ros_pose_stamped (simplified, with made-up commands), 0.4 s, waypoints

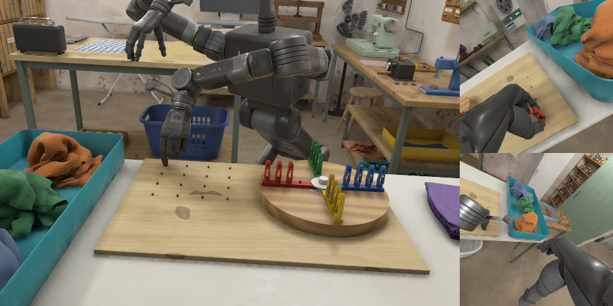R 437 -187 273, 0 0 -100, 100 0 0, 96, tips 15 -12 123, 21 106 124, 4 106 125, -13 107 122, -28 104 102. L 591 43 40, 9 -13 -99, -81 -58 0, 10, tips 15 -29 124, 15 -64 125, 7 -43 74, -10 -40 66, -21 -39 60. Base. Camera 1253 773 510, -72 -55 -42, -62 78 4
right_pose: {position: {x: 0.4372, y: -0.1873, z: 0.2728}, orientation: {x: -0.707, y: -0.707, z: -0.001, w: 0.001}}
right_gripper: {position: 0.0960}
right_thumb: {thumb_x: 0.0150, thumb_y: -0.0120, thumb_z: 0.1231}
right_index: {index_x: 0.0211, index_y: 0.1056, index_z: 0.1242}
right_middle: {middle_x: 0.0039, middle_y: 0.1063, middle_z: 0.1253}
right_ring: {ring_x: -0.0125, ring_y: 0.1067, ring_z: 0.1216}
right_little: {little_x: -0.0282, little_y: 0.1044, little_z: 0.1022}
left_pose: {position: {x: 0.5905, y: 0.0428, z: 0.0396}, orientation: {x: 0.886, y: -0.457, z: 0.070, w: 0.035}}
left_gripper: {position: 0.0097}
left_thumb: {thumb_x: 0.0151, thumb_y: -0.0291, thumb_z: 0.1243}
left_index: {index_x: 0.0154, index_y: -0.0643, index_z: 0.1254}
left_middle: {middle_x: 0.0067, middle_y: -0.0434, middle_z: 0.0740}
left_ring: {ring_x: -0.0098, ring_y: -0.0403, ring_z: 0.0662}
left_little: {little_x: -0.0210, little_y: -0.0389, little_z: 0.0597}
base: {forward: 0.0000, left: 0.0000, turn_left: 0.000}

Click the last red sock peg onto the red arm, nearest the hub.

right_pose: {position: {x: 0.4373, y: -0.1870, z: 0.2729}, orientation: {x: -0.707, y: -0.707, z: 0.000, w: 0.000}}
left_pose: {position: {x: 0.5906, y: 0.0424, z: 0.0355}, orientation: {x: 0.886, y: -0.457, z: 0.071, w: 0.035}}
left_gripper: {position: 0.0005}
left_thumb: {thumb_x: 0.0152, thumb_y: -0.0353, thumb_z: 0.1243}
left_index: {index_x: 0.0164, index_y: -0.0563, index_z: 0.1255}
left_middle: {middle_x: 0.0066, middle_y: -0.0435, middle_z: 0.0742}
left_ring: {ring_x: -0.0099, ring_y: -0.0406, ring_z: 0.0653}
left_little: {little_x: -0.0207, little_y: -0.0388, little_z: 0.0597}
